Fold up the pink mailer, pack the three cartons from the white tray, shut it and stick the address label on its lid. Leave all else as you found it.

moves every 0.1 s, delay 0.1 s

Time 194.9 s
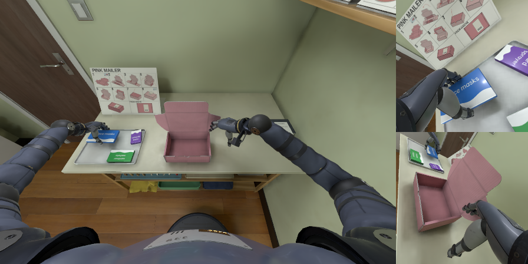C552 R529631346489599509429486569096t515488623i521606624m504606625r488606622l472605602e612602275 L365656365500600500500500400078t515497625i521404627m504404625r488403622l472406607e377588265 E500552

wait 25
L516483494
L531468489
L539465486
L542471484500500500500
L545480484
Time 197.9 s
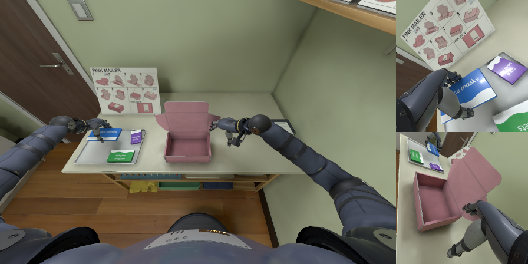C552 R529631346489599509429486569096t515488623i521606624m504606625r488606622l472605602e612602275 L376645361500600500500500400078t515497625i521404627m504404625r488403622l472406607e372582259 E500552

L548489484
L550494483
L551495482
L552495482
L552496483
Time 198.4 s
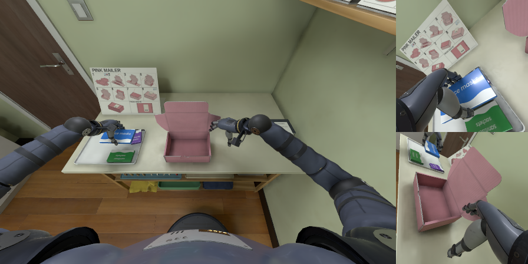C552 R529631346489599509429486569096t515488623i521606624m504606625r488606622l472605602e612602275 L402639351499600500500500400078t515497625i521404627m504404625r488403622l472406607e370580254 E500552

L552497486
L552498490
L553499495
L554500498e525528525
L555500500e529527528
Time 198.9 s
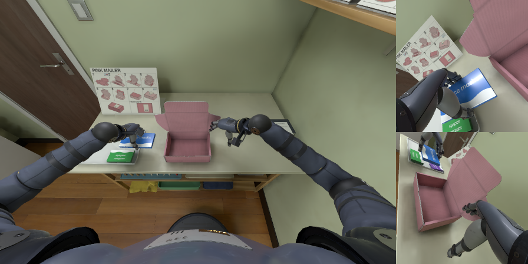C552 R529631346489599509429486569096t515488623i521606624m504606625r488606622l472605602e612602275 L431637345500600500500500400078t515497625i521404627m504404625r488403622l472406607e377591260 E500552

L555500501t498473498i499515502e533527528
L555500500e537525527
L554500500e539522526
L554500500e541520526
L554501501e543517525
